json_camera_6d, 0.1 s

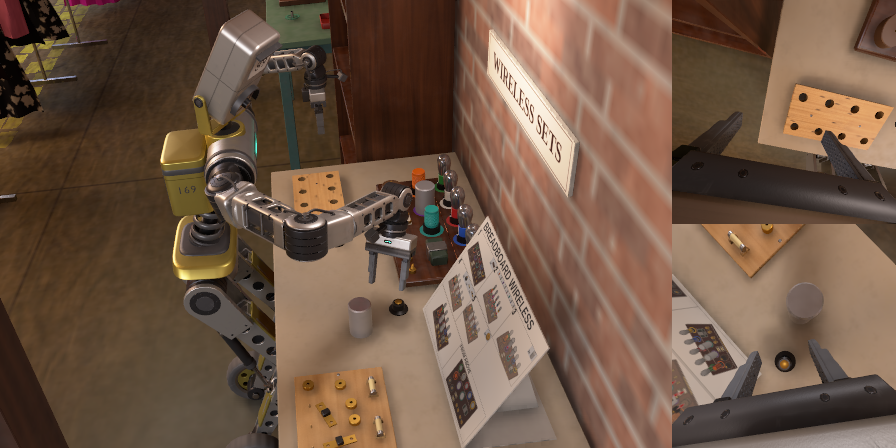R 122 137 1702, -7 95 30, -90 -19 38, 66. L -51 -319 2229, 7 81 58, 9 57 -82, 110. Base. Camera 1216, -7 -81 -58
{"right": {"position": [0.122, 0.137, 1.702], "rotation": [-0.422, 0.239, -0.874, -0.903, -0.191, 0.384], "gripper": 0.066}, "left": {"position": [-0.051, -0.319, 2.229], "rotation": [0.993, -0.111, 0.029, 0.088, 0.571, -0.816], "gripper": 0.110}, "base": [0.000, 0.000, 0.000]}

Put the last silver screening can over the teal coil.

{"right": {"position": [0.118, 0.138, 1.701], "rotation": [-0.423, 0.239, -0.874, -0.903, -0.190, 0.385], "gripper": 0.066}, "left": {"position": [-0.051, -0.319, 2.229], "rotation": [0.993, -0.112, 0.028, 0.088, 0.571, -0.817], "gripper": 0.110}, "base": [0.000, 0.000, 0.000]}
